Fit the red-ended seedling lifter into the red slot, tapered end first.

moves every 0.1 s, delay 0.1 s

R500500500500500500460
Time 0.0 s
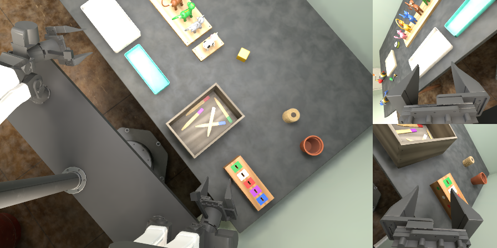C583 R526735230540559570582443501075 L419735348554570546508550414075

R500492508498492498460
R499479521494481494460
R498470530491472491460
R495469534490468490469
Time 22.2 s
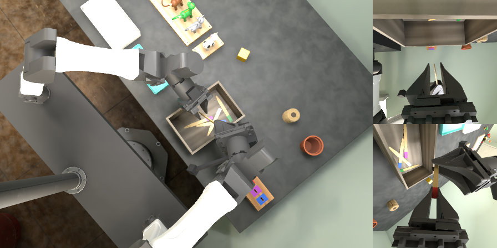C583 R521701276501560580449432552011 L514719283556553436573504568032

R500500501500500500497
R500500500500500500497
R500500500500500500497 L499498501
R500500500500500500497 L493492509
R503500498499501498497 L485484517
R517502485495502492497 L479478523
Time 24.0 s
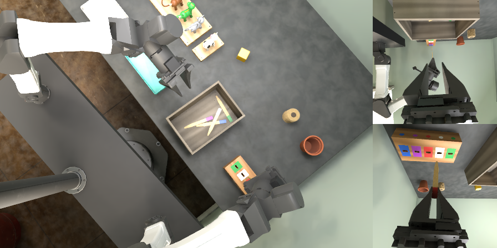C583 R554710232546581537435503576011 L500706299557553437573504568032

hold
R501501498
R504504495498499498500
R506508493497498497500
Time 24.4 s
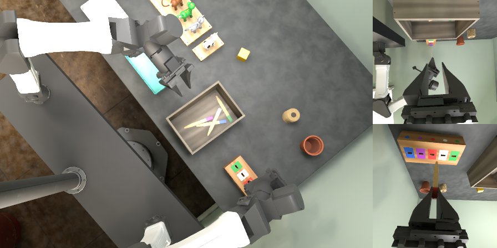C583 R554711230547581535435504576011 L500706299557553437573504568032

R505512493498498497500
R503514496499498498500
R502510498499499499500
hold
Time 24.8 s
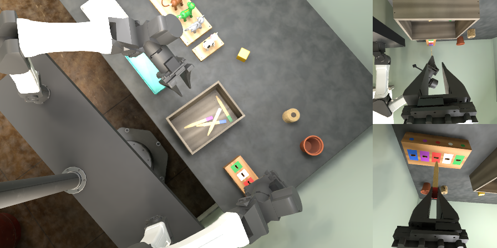C583 R556715228548581534434508575011 L500706299557553437573504568032

hold
hold
R501504500
R501506500
R502507499499501499500
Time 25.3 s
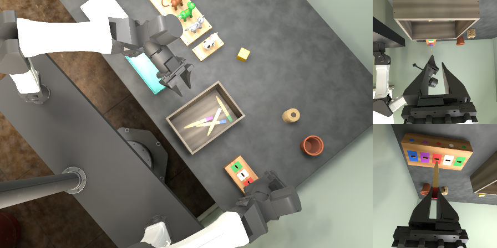C583 R556716228548581534434508574011 L500706299557553437573504568032

R502507499
R501508499
R501508500500500500500
R501506500
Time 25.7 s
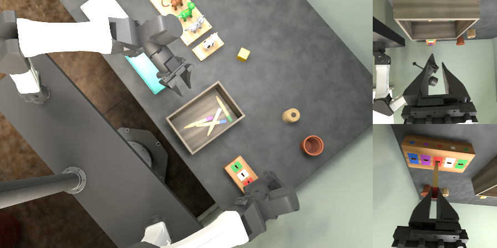C583 R556718228549581533434509575011 L500706299557553437573504568032

hold
hold
hold
R501506501
R500511501
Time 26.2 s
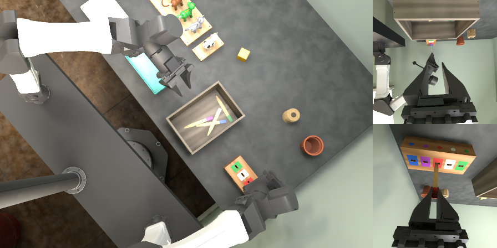C583 R556720228549581533434509575011 L500706299557553437573504568032

R500514500
R500515500
R501515501
R501515501
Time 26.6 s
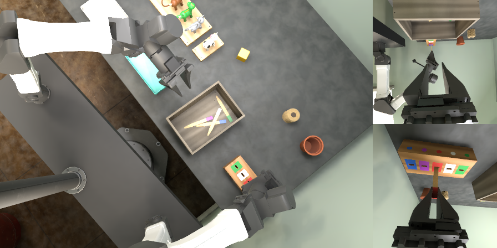C583 R556724228548581534434509574011 L500706299557553437573504568032

R501510500
hold
hold
R501501500500500500523
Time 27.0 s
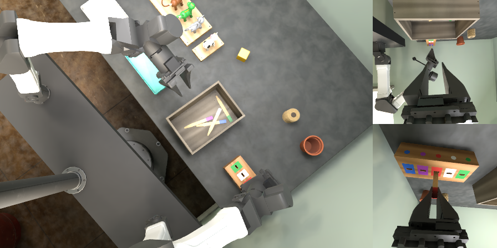C583 R556728228548581534434509574011 L500706299557553437573504568032

hold
R501500500
R500497499
R494487496
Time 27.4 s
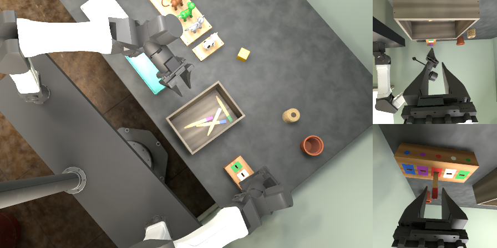C583 R556728228548581534434509574034 L500706299557553437573504568032

R488475492
R484465489
R482461488
R482456489
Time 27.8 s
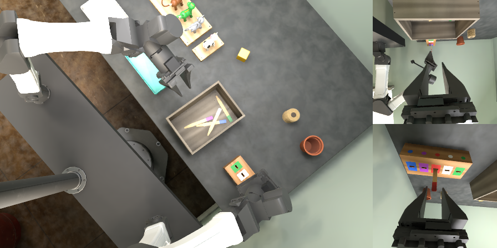C583 R553720225549581533434509575034 L500706299557553437573504568032

R483456490
R488469493
R494486496
R498496499
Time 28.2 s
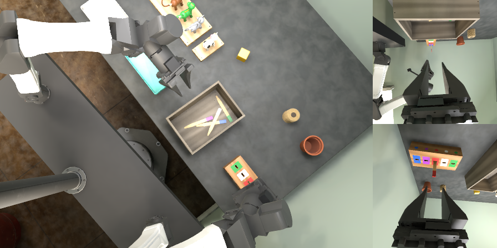C583 R547706222549581533434509575034 L500706299557553437573504568032

hold
hold
hold
hold
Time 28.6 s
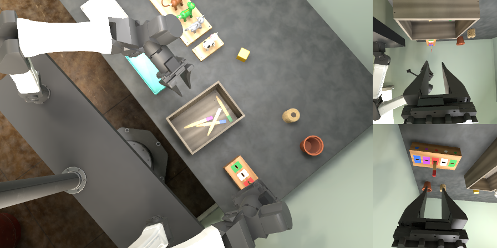C583 R547705221549581533434509575034 L500706299557553437573504568032

hold
hold
hold
hold
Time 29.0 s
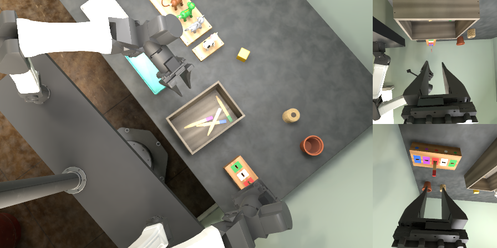C583 R547705221549581533434509575034 L500706299557553437573504568032

hold
hold
hold
hold
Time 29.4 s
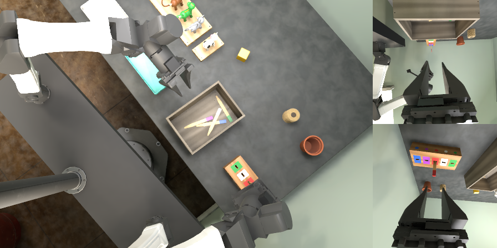C583 R547705221549581533434509575034 L500706299557553437573504568032

done
